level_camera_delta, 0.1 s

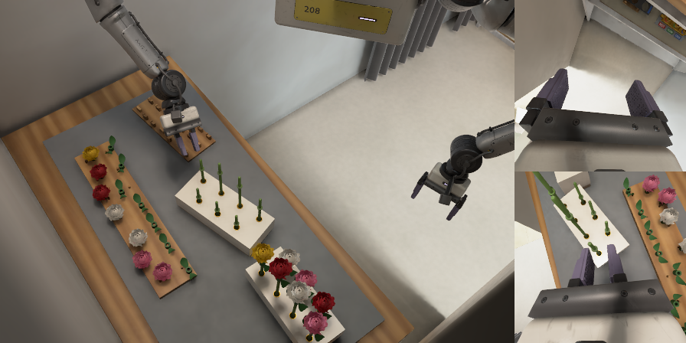R -157 1109 775, 30 65 -70, -91 0 -40, 24. L 494 1174 655, -21 94 -27, -79 0 61, 94. Base. Camera 2131, 2 84 54, 100 -2 0

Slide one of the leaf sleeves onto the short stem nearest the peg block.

R488496483511497505500 L500500500 B500500500
